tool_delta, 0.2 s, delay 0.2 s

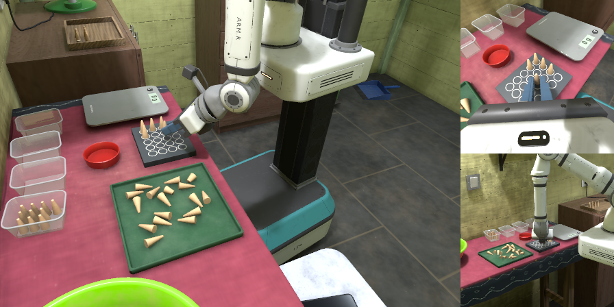R -131 458 669, -73 62 28, 35 -1 94, 11. Base. Camera 506, 2 62 78, 100 -4 0

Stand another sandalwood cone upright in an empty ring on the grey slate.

R504499511500500500497 B500500500
